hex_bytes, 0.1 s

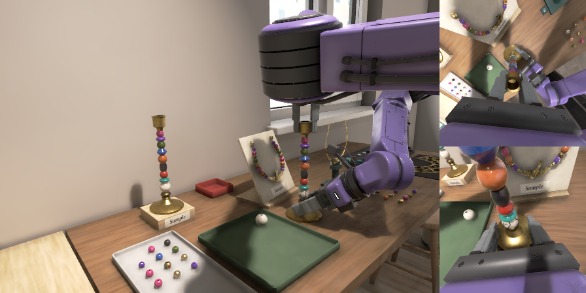R 198 304 659, -66 56 51, 61 0 79, 61. L 197 107 660, 0 100 0, 98 0 -21, 30. Base. Camera 332, -1 22 98, 100 5 0

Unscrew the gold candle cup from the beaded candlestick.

8008008008008008005C9800800800800801562CAD800800800
